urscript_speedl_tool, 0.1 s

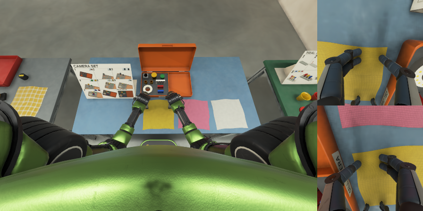R 97 935 380, 0 100 -2, 2 -2 -100, 40, tips 0 -29 145, 12 28 147, -12 28 147. L -104 935 377, 0 100 -2, -2 2 100, 39, tips 0 29 145, 12 -28 147, -12 -28 146. Base. Head 0 69. Camera 953, 0 93 36, 100 0 0

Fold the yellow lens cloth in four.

speedl(in_tool([0.000, 0.000, 0.000, 0.00, 0.00, 0.00]), a=5) # right
rq_move(174) # right
set_thumb([0.000, 0.000, 0.000]) # right
set_index([0.000, 0.000, 0.000]) # right
set_middle([0.000, 0.000, 0.000]) # right
speedl(in_tool([0.001, -0.002, 0.011, 0.00, 0.00, 0.00]), a=5) # left
rq_move(175) # left
set_thumb([0.000, 0.000, 0.000]) # left
set_index([0.000, 0.000, 0.000]) # left
set_middle([0.000, 0.000, 0.000]) # left
set_base([0.000, 0.000, 0.00])
set_head([0.00, 0.00])
